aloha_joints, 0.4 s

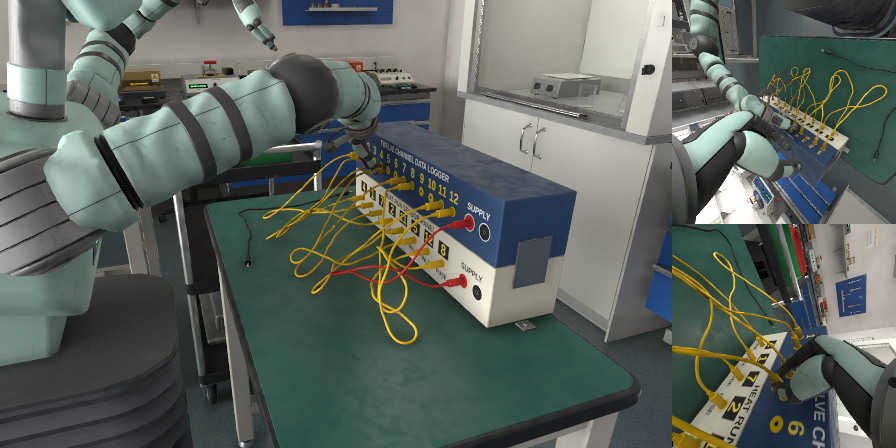R joints 122 18 -101 59 -75 36 143, 619 169 162, 44 0 -90, 10 99 5, 1, tips 10 29 104, 13 48 105, 5 38 53. L joints 149 103 -97 102 -90 99 74, 463 350 403, 64 28 -71, 0 93 37, 8, tips 13 -25 105, 13 -54 105, 5 -36 63. Torso joints 177. Base. Camera 218 -733 458, 31 87 -39, 94 -34 -1
[2.600, 1.791, -1.686, 1.778, -1.569, 1.731, 1.288, 0.10, 0.013, -0.025, 0.105, 0.013, -0.054, 0.105, 0.005, -0.036, 0.063, 2.128, 0.311, -1.757, 1.035, -1.309, 0.624, 2.492, 0.02, 0.010, 0.029, 0.104, 0.013, 0.048, 0.105, 0.005, 0.038, 0.053, 0.177, 0.000, 0.000, 0.000]

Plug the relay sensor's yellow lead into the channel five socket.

[2.602, 1.792, -1.684, 1.781, -1.570, 1.735, 1.289, 0.11, 0.013, -0.025, 0.105, 0.013, -0.054, 0.105, 0.005, -0.036, 0.062, 2.154, 0.333, -1.784, 1.102, -1.332, 0.589, 2.570, 0.00, 0.012, 0.045, 0.098, 0.016, 0.033, 0.099, 0.005, 0.038, 0.052, 0.177, 0.000, 0.000, 0.000]
